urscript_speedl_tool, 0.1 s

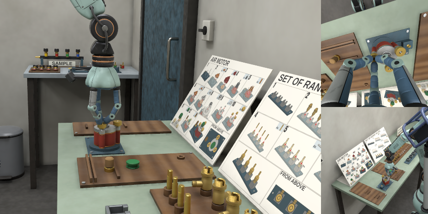R -152 271 1043, 0 100 1, 49 -1 87, 7, tips 0 -13 147, 10 4 146, -10 5 146. Base. Camera 364, 1 22 98, 100 -4 0

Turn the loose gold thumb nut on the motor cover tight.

speedl(in_tool([0.004, 0.002, -0.001, 0.01, -0.04, 2.13]), a=5)
rq_move(239)
set_thumb([0.000, 0.000, 0.000])
set_index([0.000, 0.000, 0.000])
set_middle([0.000, 0.000, 0.000])
set_base([0.000, 0.000, 0.00])
